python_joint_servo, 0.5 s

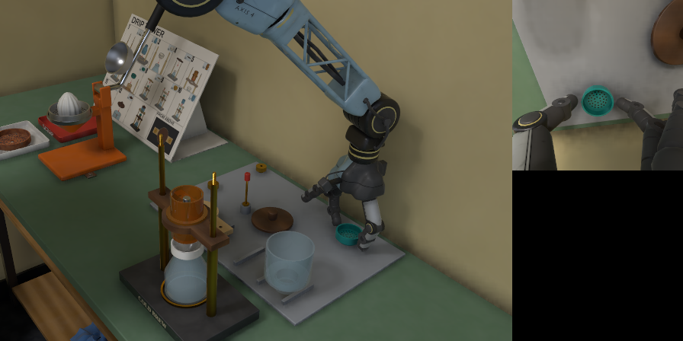R joints -4 90 10 44 -12 48 -94, 918 116 38, -1 1 -100, -28 96 1, 68, tips 0 -47 176, 30 125 157, 0 44 178, -30 123 158. Torso joints 794. Base. Camera 448 -808 771, 23 83 -51, 97 -23 6
arm.servo_j([-0.068, 1.563, 0.168, 0.762, -0.217, 0.833, -1.638])
arm.gripper.move(0.068)
arm.move_thumb(0.000, -0.047, 0.176)
arm.move_index(0.030, 0.125, 0.157)
arm.move_middle(0.000, 0.044, 0.178)
arm.move_ring(-0.030, 0.123, 0.158)
torso.move(0.794)
base.move(0.000, 0.000, 0.000)

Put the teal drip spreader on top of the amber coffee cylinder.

arm.servo_j([-0.068, 1.569, 0.168, 0.757, -0.218, 0.830, -1.638])
arm.gripper.move(0.065)
arm.move_thumb(0.000, -0.044, 0.176)
arm.move_index(0.030, 0.124, 0.157)
arm.move_middle(0.000, 0.042, 0.178)
arm.move_ring(-0.030, 0.124, 0.156)
